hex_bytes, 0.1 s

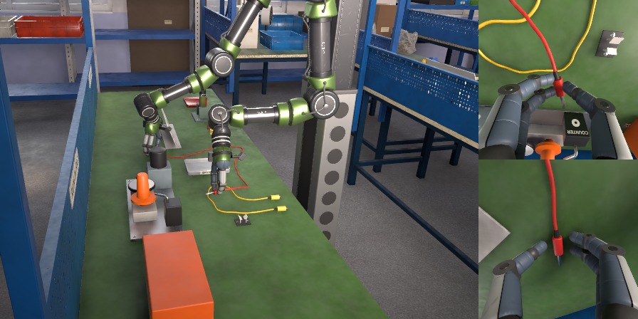R -342 753 1752, -5 100 1, -31 -1 -95, 35, tips 0 -26 146, 12 26 147, -12 26 147. L -44 691 1307, -6 100 -2, 26 0 -97, 9, tips 0 14 145, 12 -14 144, -12 -9 146. Base. Camera 1571, 1 41 91, 100 -4 0

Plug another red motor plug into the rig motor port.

800800800800800800DE58008138008007F07FF8007EE8008048037FF800800800FFF800800800800800800800800800800800800
